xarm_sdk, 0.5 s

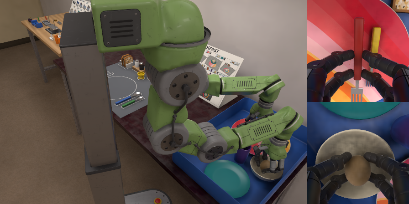R 512 -167 45, -1 0 -100, 0 100 0, 18, tips 19 -17 145, 18 17 145, -18 18 146, -18 -19 145. L 587 20 58, -1 0 -100, -40 92 1, 9, tips 18 12 146, 18 -12 146, -18 -13 146, -18 12 146. Base. Camera -76 -633 823, 20 78 -60, 97 -25 0
right.set_servo_cartesian([511.5, -167.3, 45.3, 179.9, -0.4, 179.9])
right.set_gripper_position(120)
right.move_thumb(19.3, -16.6, 145.3)
right.move_index(18.4, 17.1, 145.4)
right.move_middle(-18.4, 18.0, 145.8)
right.move_ring(-18.4, -18.5, 145.4)
left.set_servo_cartesian([587.0, 20.1, 58.1, 179.6, -0.5, -156.3])
left.set_gripper_position(60)
left.move_thumb(18.5, 12.5, 145.9)
left.move_index(18.4, -12.5, 145.6)
left.move_middle(-18.4, -12.6, 145.9)
left.move_ring(-18.4, 12.2, 146.0)
base.move(0.0, 0.0, 0.0)

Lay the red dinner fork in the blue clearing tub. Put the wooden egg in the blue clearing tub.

right.set_servo_cartesian([511.0, -167.1, 34.5, 179.9, 0.0, 179.9])
right.set_gripper_position(20)
right.move_thumb(18.8, -8.3, 141.9)
right.move_index(18.4, 4.3, 140.5)
right.move_middle(-18.4, 3.3, 140.1)
right.move_ring(-18.4, -3.8, 139.8)
left.set_servo_cartesian([585.8, 20.2, 21.9, 180.2, -0.1, -156.3])
left.set_gripper_position(0)
left.move_thumb(18.5, 2.5, 141.7)
left.move_index(18.4, 2.1, 139.5)
left.move_middle(-18.4, 3.2, 139.7)
left.move_ring(-18.4, -3.6, 139.7)
base.move(-0.1, 0.1, 0.0)
